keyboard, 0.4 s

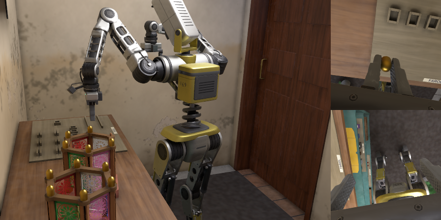R -73 302 1805, 0 100 0, 83 0 56, 110. L -307 466 1346, 0 100 1, -28 -1 96, 17. Base. Camera 633, 1 30 95, 100 -3 0

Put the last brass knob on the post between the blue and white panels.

L> d34 r22 s83 x17
